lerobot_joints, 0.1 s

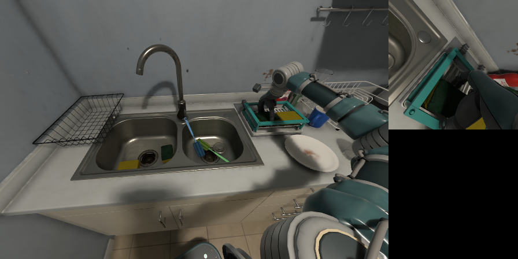R joints 92 87 -85 84 73 -82 14, 442 -586 947, -35 -9 -93, 88 -36 -30, 79, tips 15 0 124, 24 94 125, 7 94 125, -10 40 65, -21 39 58. Torso joints 623. Base. Head -25 44. Camera 126 -41 1349, 65 -30 -70, -42 -91 0
{"j1.pos": 91.9, "j2.pos": 87.2, "j3.pos": -84.7, "j4.pos": 84.4, "j5.pos": 72.9, "j6.pos": -81.5, "j7.pos": 13.8, "grip.pos": 82, "thumb_x.pos": 15.2, "thumb_y.pos": -0.1, "thumb_z.pos": 124.0, "index_x.pos": 23.6, "index_y.pos": 94.0, "index_z.pos": 124.8, "middle_x.pos": 6.6, "middle_y.pos": 93.9, "middle_z.pos": 124.6, "ring_x.pos": -10.2, "ring_y.pos": 40.3, "ring_z.pos": 64.8, "little_x.pos": -21.5, "little_y.pos": 39.0, "little_z.pos": 58.5, "t1.pos": 623.4, "forward.pos": 0.0, "left.pos": 0.0, "turn_left.pos": 0.0, "pan.pos": -25.0, "tilt.pos": 44.0}

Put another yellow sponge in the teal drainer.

{"j1.pos": 91.9, "j2.pos": 87.2, "j3.pos": -84.7, "j4.pos": 84.4, "j5.pos": 72.9, "j6.pos": -81.5, "j7.pos": 13.8, "grip.pos": 80, "thumb_x.pos": 14.8, "thumb_y.pos": 0.3, "thumb_z.pos": 124.1, "index_x.pos": 24.1, "index_y.pos": 92.7, "index_z.pos": 124.9, "middle_x.pos": 6.6, "middle_y.pos": 92.9, "middle_z.pos": 125.6, "ring_x.pos": -10.5, "ring_y.pos": 40.2, "ring_z.pos": 65.3, "little_x.pos": -21.5, "little_y.pos": 39.0, "little_z.pos": 60.0, "t1.pos": 623.4, "forward.pos": -0.1, "left.pos": -0.1, "turn_left.pos": 0.0, "pan.pos": -25.0, "tilt.pos": 43.9}
